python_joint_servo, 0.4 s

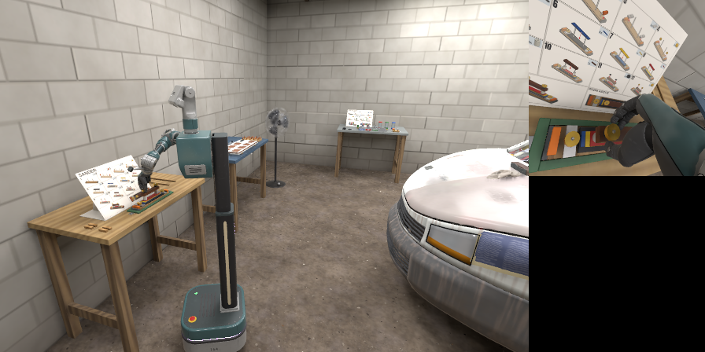R joints 80 60 -106 136 42 -102 133, 394 -228 109, -1 1 -100, 58 -81 -1, 29, tips 15 25 124, 23 70 126, 6 67 125, -10 42 57, -22 41 52. Torso joints 784. Base. Camera -141 1486 768, -12 -94 -33, -99 12 0
arm.servo_j([1.401, 1.049, -1.856, 2.368, 0.736, -1.785, 2.328])
arm.gripper.move(0.029)
arm.move_thumb(0.015, 0.025, 0.124)
arm.move_index(0.023, 0.070, 0.126)
arm.move_middle(0.006, 0.067, 0.125)
arm.move_ring(-0.010, 0.042, 0.057)
arm.move_little(-0.022, 0.041, 0.052)
torso.move(0.784)
base.move(0.000, 0.000, 0.000)

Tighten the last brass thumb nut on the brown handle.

arm.servo_j([1.444, 1.380, -1.944, 2.440, 0.492, -1.144, 1.491])
arm.gripper.move(0.031)
arm.move_thumb(0.016, 0.024, 0.124)
arm.move_middle(0.006, 0.070, 0.125)
arm.move_ring(-0.010, 0.041, 0.064)
arm.move_little(-0.021, 0.040, 0.056)
